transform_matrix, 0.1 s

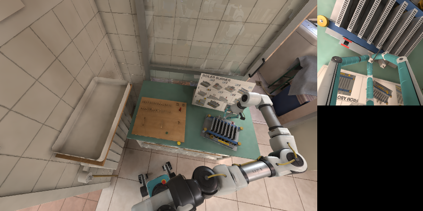R 344 -694 76, 3 5 -100, 73 68 6, 7, tips 0 -8 198, 11 5 199, -8 4 199. Base. Camera 162 -37 987, 47 -18 -86, -36 -93 -1
matrix: -0.680 0.733 0.026 0.344 0.733 0.678 0.054 -0.694 0.022 0.056 -0.998 0.076; gripper: 0.007; thumb: 0.000 -0.008 0.198; index: 0.011 0.005 0.199; middle: -0.008 0.004 0.199
base: 0.000 0.000 0.000

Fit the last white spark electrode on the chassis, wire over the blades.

matrix: -0.680 0.732 0.027 0.344 0.733 0.678 0.054 -0.694 0.021 0.057 -0.998 0.073; gripper: 0.013; thumb: 0.000 0.002 0.194; index: -0.016 -0.004 0.187; middle: 0.019 -0.005 0.186
